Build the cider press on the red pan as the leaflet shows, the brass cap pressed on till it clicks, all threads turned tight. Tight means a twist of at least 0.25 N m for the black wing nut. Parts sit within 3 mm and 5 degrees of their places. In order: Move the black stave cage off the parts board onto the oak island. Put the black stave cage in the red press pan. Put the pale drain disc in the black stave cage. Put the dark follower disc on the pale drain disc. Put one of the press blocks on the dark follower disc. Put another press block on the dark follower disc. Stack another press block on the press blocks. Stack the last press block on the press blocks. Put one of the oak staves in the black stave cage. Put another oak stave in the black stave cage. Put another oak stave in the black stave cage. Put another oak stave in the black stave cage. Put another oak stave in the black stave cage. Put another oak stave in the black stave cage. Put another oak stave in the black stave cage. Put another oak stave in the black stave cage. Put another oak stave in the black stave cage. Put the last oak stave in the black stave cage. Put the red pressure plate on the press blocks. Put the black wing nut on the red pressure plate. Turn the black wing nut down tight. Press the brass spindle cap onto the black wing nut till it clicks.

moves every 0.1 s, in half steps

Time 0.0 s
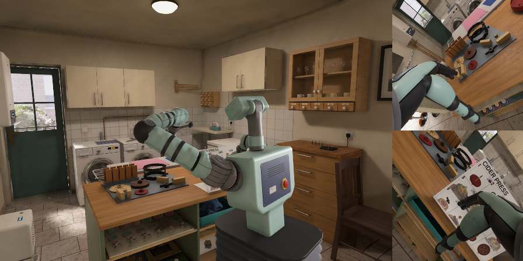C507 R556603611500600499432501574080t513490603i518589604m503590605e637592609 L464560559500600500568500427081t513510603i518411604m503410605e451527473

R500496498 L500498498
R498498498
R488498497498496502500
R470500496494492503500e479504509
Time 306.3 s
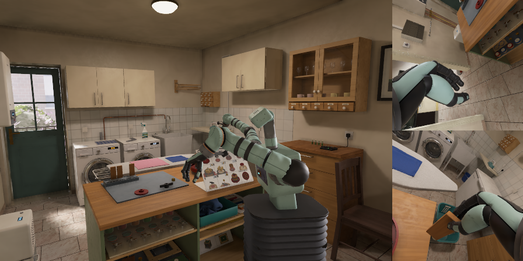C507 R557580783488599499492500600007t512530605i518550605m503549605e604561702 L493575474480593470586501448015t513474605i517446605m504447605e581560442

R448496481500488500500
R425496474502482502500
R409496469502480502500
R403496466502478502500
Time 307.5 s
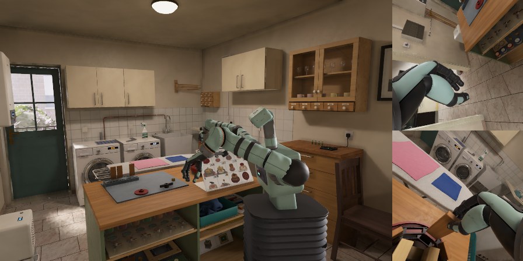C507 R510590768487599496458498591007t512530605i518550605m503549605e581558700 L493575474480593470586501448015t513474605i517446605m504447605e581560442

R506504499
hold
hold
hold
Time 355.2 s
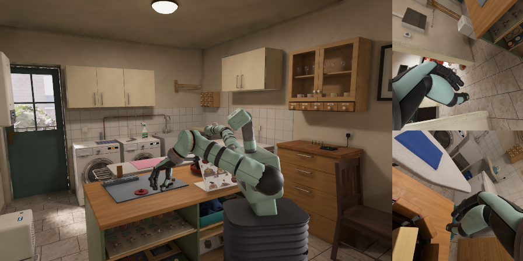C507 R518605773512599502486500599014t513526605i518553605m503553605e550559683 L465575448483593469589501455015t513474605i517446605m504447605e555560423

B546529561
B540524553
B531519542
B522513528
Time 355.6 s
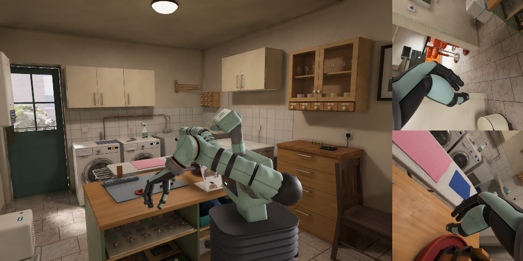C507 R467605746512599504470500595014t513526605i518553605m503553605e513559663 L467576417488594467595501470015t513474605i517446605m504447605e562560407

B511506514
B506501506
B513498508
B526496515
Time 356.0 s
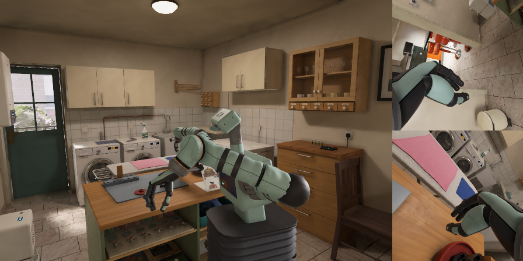C507 R457604741510599504466500594014t513526605i518553605m503553605e504559658 L470574412488593466596502473015t513474605i517446605m504447605e561560404

B538495523
B547495529
B554495533
B559494536
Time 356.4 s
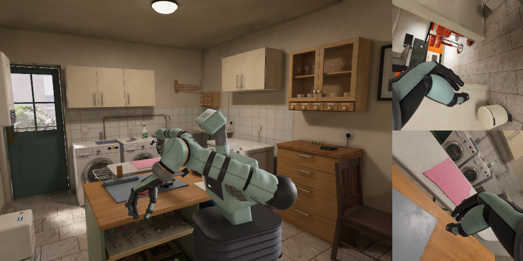C507 R418605726511599505458500591014t513526605i518553605m503553605e473559649 L458575400492593465598501482015t513474605i517446605m504447605e552560401

B561494537
B559494536
B555495534
B548495530
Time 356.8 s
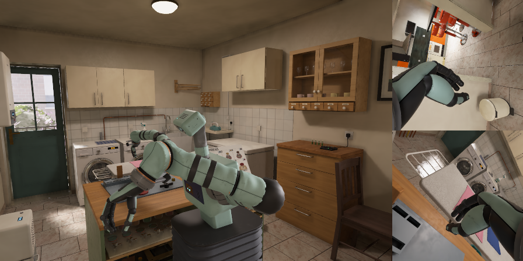C507 R373605704510599506449500586014t513526605i518553605m503553605e437559633 L449575384496593464600501493015t513474605i517446605m504447605e543560395

B539496524
B528497517
B516498510
hold
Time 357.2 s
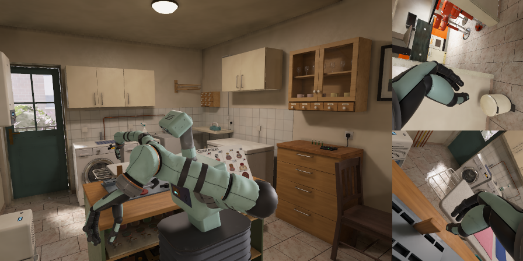C507 R351605690510599507444500583014t513526605i518553605m503553605e419558623 L445575375498593465600501498015t513474605i517446605m504447605e539560392

hold
hold
hold
hold
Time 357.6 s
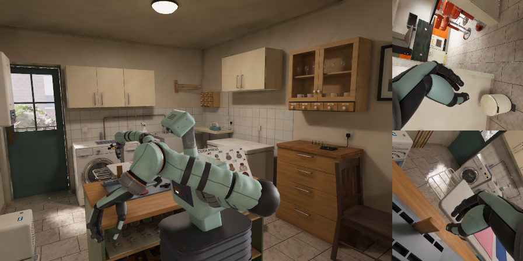C507 R352605691509599506444500583014t513526605i518553605m503553605e419559623 L446574376498593464600502498015t513474605i517446605m504447605e538560392

hold
hold
hold
R508520503t500498499i500502500m500502500
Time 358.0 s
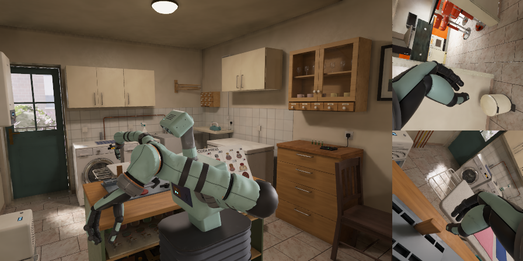C507 R351605691510599506444500583014t513526605i518553605m503553605e419559623 L446575375498593464600502498015t513474605i517446605m504447605e538560392

R506546503t500496499i500504500m500504500
R504554502t500497500m500503500
R504554500
R504544500
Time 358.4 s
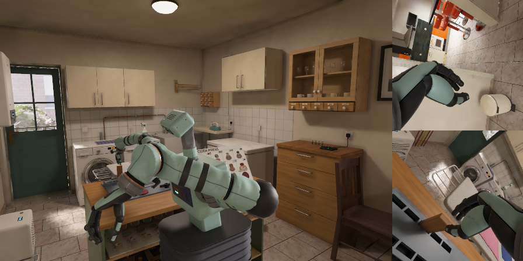C507 R352617691510599506444500583021t513522605i518556605m503556605e418561623 L446575375498593464600501498015t513474605i517446605m504447605e538560392

R504530500
R504514500
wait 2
R502496498
hold
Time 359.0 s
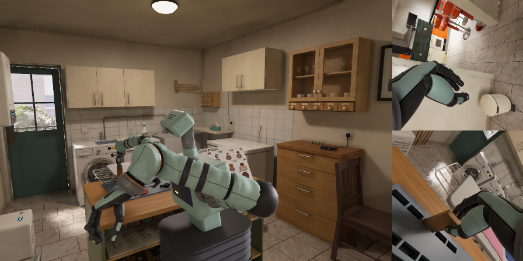C507 R352622691510599506444500583021t513522605i518557605m503556605e417562623 L446575375498593464600502498015t513474605i517446605m504447605e538560392

Rt500506500i500496500m500495500
hold
Rt500506500i500496500m500495500
Rt500506500i500496500m500495500
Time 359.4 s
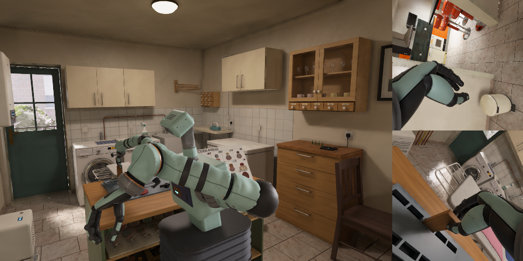C507 R352622691510599506444500583011t513528605i518553605m503551605e417562623 L446575375498593464600502498015t513474605i517446605m504447605e538560392

Rt500505500i500496501m500495500
Rt500500499i500496500m500500499
Rt500504499i500499500m500498499
Rt500509497i499497498m500497498
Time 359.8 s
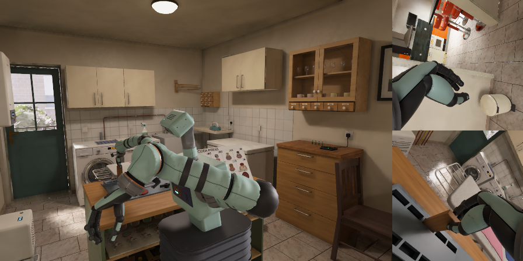C507 R352622691510599506444500583009t513528605i518551606m503550605e417562623 L446575375498593464600502498015t513474605i517446605m504447605e538560392

Rt501514496i499495498m500495499
Rt501515495i499492497m500494498
R504484500
R504464500
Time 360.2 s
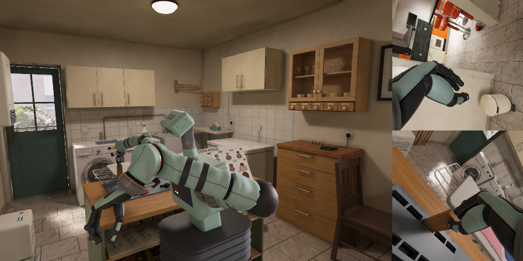C507 R352620691510599506444500583007t513530605i517550605m503550606e417562623 L446575375498593464600501498015t513474605i517446605m504447605e538560392

R504450499
R504444497
R514444484
R529448463
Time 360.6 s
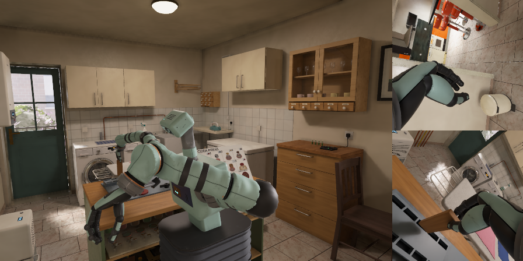C507 R354609689510599507444500583007t513530605i517550605m503550606e421557623 L446575375498593464600501498015t513474605i517446605m504447605e538560392

R529448447500496500500
R517448442500488500500 L504498499
R497454445498478500500
R476460453498470500500
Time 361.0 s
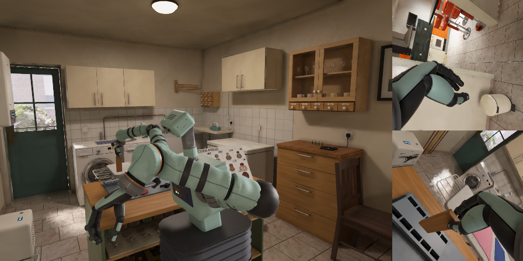C507 R355599677509599508434499575007t513530605i517550605m503550606e431545622 L446575375498593464600502498015t513474605i517446605m504447605e538560392

R461462457498466500500
R459464459498464500500
R461464461500464500500
R461462459500464500500
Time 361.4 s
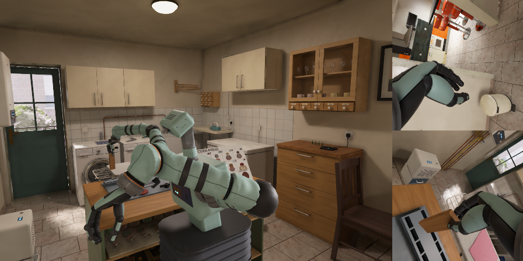C507 R345591668507599511416500555007t513530605i517550605m503550606e431546623 L446575375498593464600502498015t513474605i517446605m504447605e538560392

R461462457498464502500
R461462459498464502500
R461462461500464500500
R459464459500466500500
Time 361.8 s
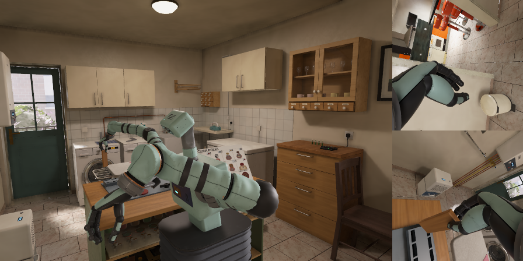C507 R336583659504599511404501529007t513530605i517550605m503550606e425551623 L446575375498593464600502498015t513474605i517446605m504447605e538560392

R459464459500466502500
R461462461500466502500
R468466466500470502500t500513495
R477476473500476500500
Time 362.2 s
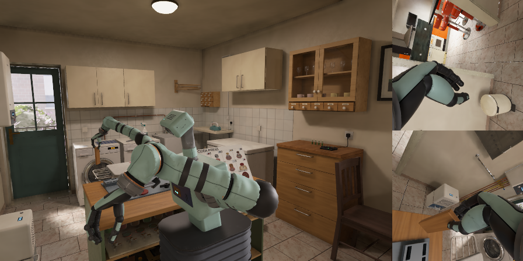C507 R327576651501599511400500506007t513530605i517550605m503550606e414557619 L446575375498593464600502498015t513474605i517446605m504447605e538560392

R486484482500484500500
hold
R502494498
hold
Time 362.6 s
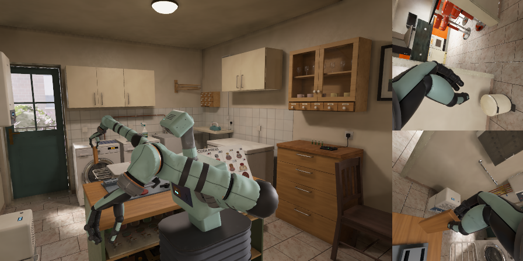C507 R326575649500599511400500501007t513530604i517550605m503550606e409559616 L446575375498593464600502498015t513474605i517446605m504447605e538560392

hold
hold
hold
R502496498
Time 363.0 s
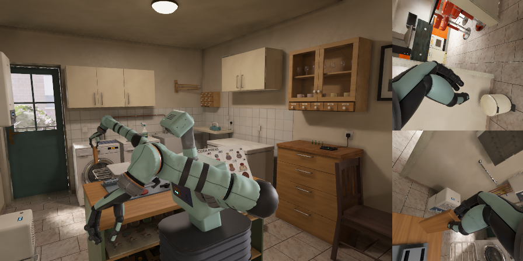C507 R326575649500599511400500501007t513530604i517550605m503550606e409559616 L446575375498593464600502498015t513474605i517446605m504447605e538560392

hold
R504496499
hold
hold
hold
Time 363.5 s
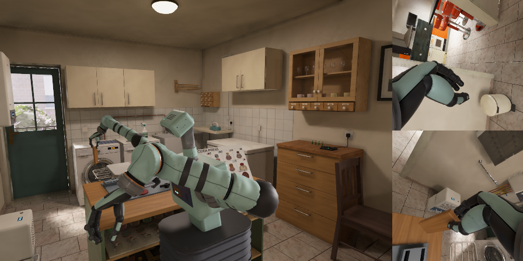C507 R326575649500599511400500501007t513530604i517550605m503550606e409559616 L446575375498593464600502498015t513474605i517446605m504447605e538560392

B493501495
B480502486
B467503477
R521490509500500502500 B455504469
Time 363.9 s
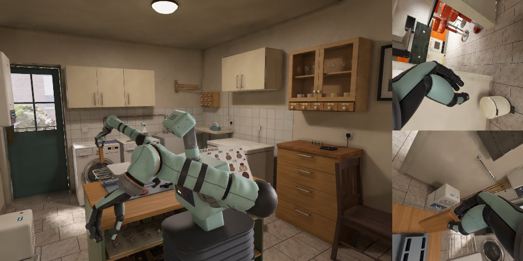C507 R336576658501599512400501505007t513530604i517550605m503550606e421559624 L446576380497594465600501494015t513474605i517446605m504447605e541560394

B446505463
Rt499512496 B442506460
B441507459
B444507460
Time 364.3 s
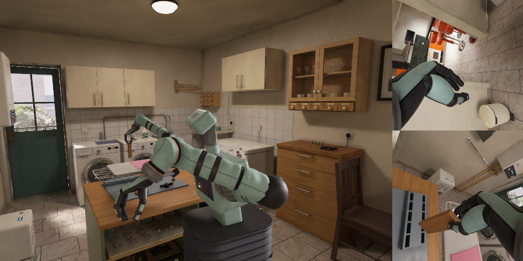C507 R380575689502599511401500517007t512530604i517550605m503550606e456559643 L455574400492593465598502482015t513474605i517446605m504447605e548560401

B449506464
B458504471
B470502479
B484501488
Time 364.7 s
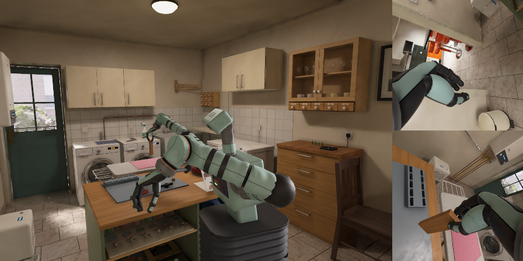C507 R413575707503599511403500526007t512530605i517550605m503550606e484559655 L461574412489593466596502473015t513474605i517446605m504447605e553560405

B492500494
B488497491
B476493482
B463490473
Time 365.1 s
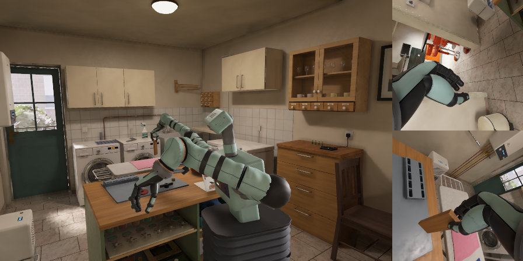C507 R421576713505599512404501529007t512530605i517550605m503550606e495559660 L458577417489594467595501470015t513474605i517446605m504447605e554560409

B452488467
B445486462
B442485459
B443486459
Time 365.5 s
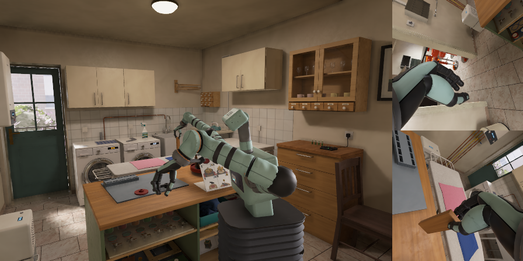C507 R468575742504599510408500540007t512530605i517550605m503550606e530559678 L471574443484593468591502459015t513474605i517446605m504447605e561560421

B448487461
B455488466
R499496494 B464490474
B476494483
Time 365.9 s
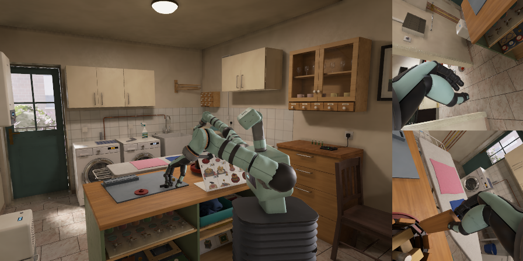C507 R506575759506599510413500549007t512530605i517550605m503550606e562559690 L478575462481593470587502450015t513474605i517446605m504447605e566560432

B489497492
hold
hold
hold
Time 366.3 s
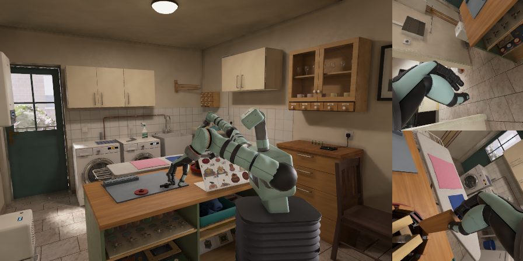C507 R510576761506599510414500550007t512530605i517550605m503550606e567559692 L478575464481593470586501449015t513474605i517446605m504447605e567560433

hold
Rt501512496i500492497
hold
hold
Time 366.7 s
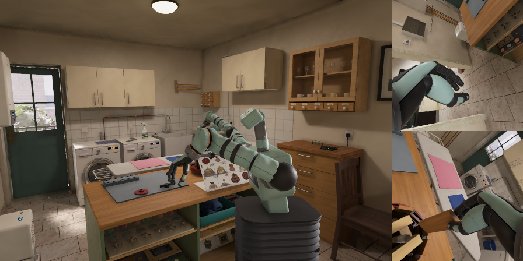C507 R511575762506599510414500550007t512530605i518550605m503550606e567559692 L479574465480593470586502449015t513474605i517446605m504447605e567560433

hold
hold
R478500495502498500500
R459510493504496502500
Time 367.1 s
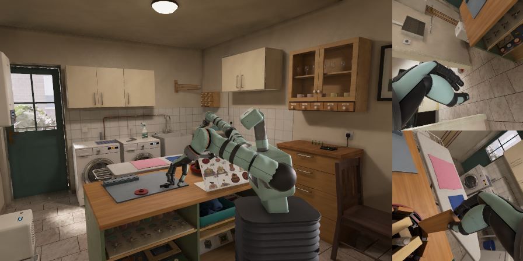C507 R508576761506599511413500550007t512530605i518550605m503550606e565560692 L479575464481593470586502449015t513474605i517446605m504447605e567560433

R459536493504496502500
R468560494
R484560496502498500500
R498546498
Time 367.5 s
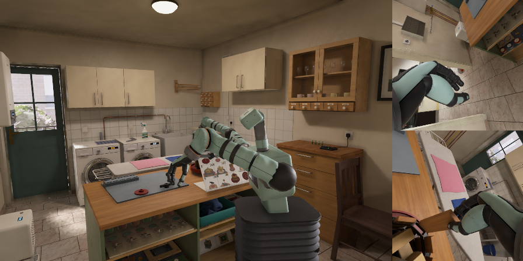C507 R500587760505599513412499548007t512530605i518550605m503550606e566563693 L479575464481593470586501449015t513474605i517446605m504447605e567560433

R504522499
R504504497
hold
hold
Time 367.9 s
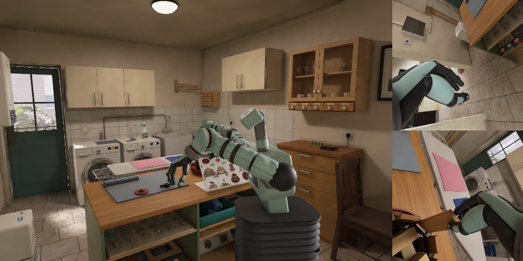C507 R501591760505599513412498548007t512530605i518550605m503550606e568562693 L479575464480593470586502449015t513474605i517446605m504447605e567560433

hold
hold
R504494499
hold
R504496499
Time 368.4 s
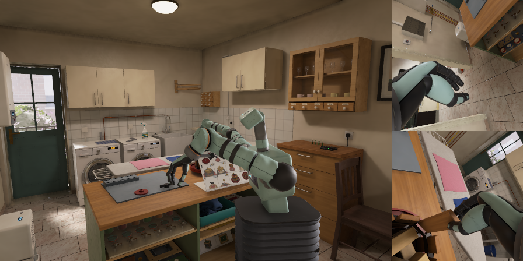C507 R501591760505599513412498548007t512530605i518550605m503550606e568562693 L479575464480593470586502449015t513474605i517446605m504447605e567560433

hold
hold
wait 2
R506500499500502500500
R506502499
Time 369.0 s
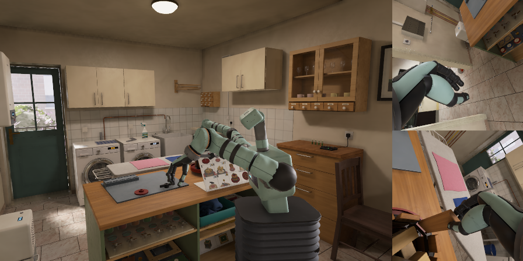C507 R501591761505599513412498548007t512530605i518550605m503550606e569562693 L479575464480593470586502449015t513474605i517446605m504447605e567560433

R504504497
R502508496
R502508498
R504508499
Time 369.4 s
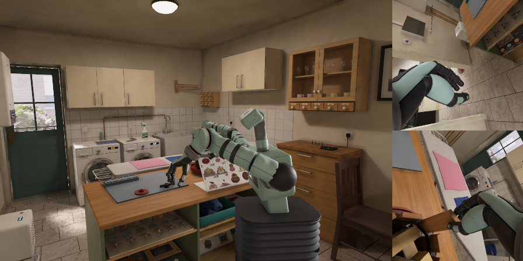C507 R501594761505599513412498548007t512530605i518550605m503550606e570562693 L479575464480593470586502449015t513474605i517446605m504447605e567560433

hold
hold
hold
R502514498
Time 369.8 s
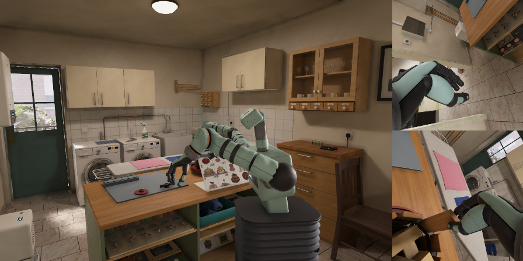C507 R501594761505599513412498548007t512530605i518550605m503550606e570562693 L479575464480593470586502449015t513474605i517446605m504447605e567560433

R502536498
R502546498
R502548498
R502540498
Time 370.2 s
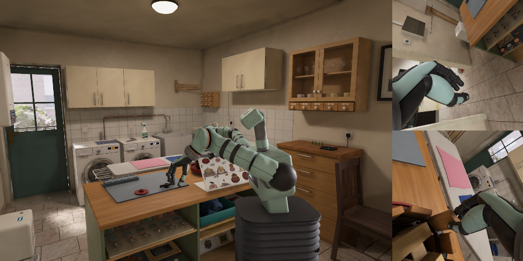C507 R501605761505599513412498548007t512530605i518550605m503550606e571562693 L479575464480593470586502449015t513474605i517446605m504447605e567560433

R502530496
R504522497
R504518499
R502518498
